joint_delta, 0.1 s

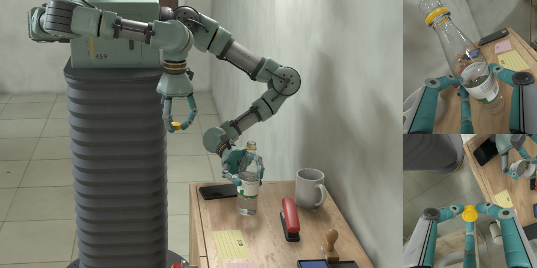R joints 105 -14 -101 78 -101 95 -152, 418 175 261, 0 0 -100, 85 53 0, 26, tips 0 -21 146, 19 10 146, -18 11 145. L joints 28 63 -92 120 -17 -108 -113, 433 392 98, 94 32 -12, 33 -94 5, 43, tips 0 47 147, 9 -18 141, -10 -18 141. Torso joints 433. Camera 1843 121 815, -92 8 -38, 8 100 1

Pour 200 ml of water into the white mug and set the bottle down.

R500500500500500500500485t501508497i490493495m507496497 L501501500499499502501496t500493502i514502507m486501507
